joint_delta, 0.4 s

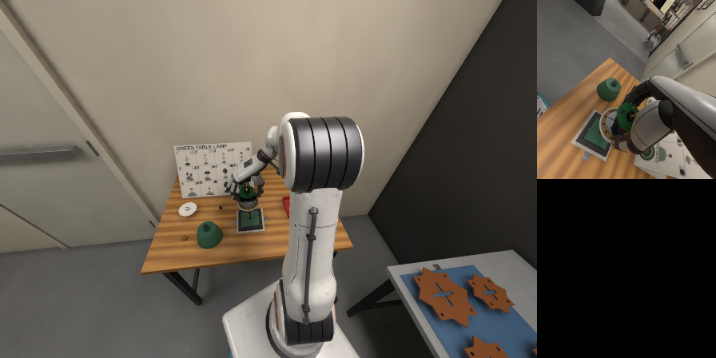R joints 25 12 111 19 78 -137, 525 -67 202, 1 0 -100, 35 94 0, 72, tips 22 19 177, 34 112 178, 9 113 178, -14 58 81, -31 59 73. Torso joints 485. Camera 14 115 797, 64 -36 -68, -49 -87 0

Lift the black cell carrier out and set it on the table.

R499464459454573527485t500511499i499494499m500493499r500502499l500501499
